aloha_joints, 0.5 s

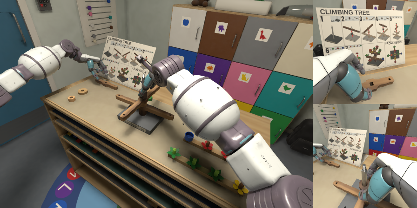R joints 122 34 -72 100 -110 62 -109, 824 69 179, -7 53 -85, 99 12 0, 19, tips 21 30 153, 23 84 155, 9 55 79. L joints 111 48 -55 48 100 -66 -2, 974 489 74, -3 -53 -85, -100 4 0, 32, tips 21 -22 153, 22 -95 155, 9 -54 92. Torso joints 271. Base. Camera 277 -255 572, 73 34 -59, 46 -88 7
[1.944, 0.846, -0.959, 0.830, 1.750, -1.157, -0.035, 0.27, 0.021, -0.022, 0.153, 0.022, -0.095, 0.155, 0.009, -0.054, 0.092, 2.129, 0.592, -1.254, 1.747, -1.923, 1.091, -1.894, 0.16, 0.021, 0.030, 0.153, 0.023, 0.084, 0.155, 0.009, 0.055, 0.079, 0.271, 0.000, 0.000, 0.000]

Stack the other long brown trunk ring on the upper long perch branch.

[1.944, 0.846, -0.959, 0.829, 1.750, -1.157, -0.035, 0.27, 0.021, -0.022, 0.153, 0.022, -0.094, 0.155, 0.009, -0.054, 0.093, 2.118, 0.594, -1.258, 1.750, -1.933, 1.083, -1.891, 0.20, 0.021, 0.026, 0.153, 0.023, 0.088, 0.154, 0.009, 0.056, 0.079, 0.271, 0.000, 0.000, 0.000]
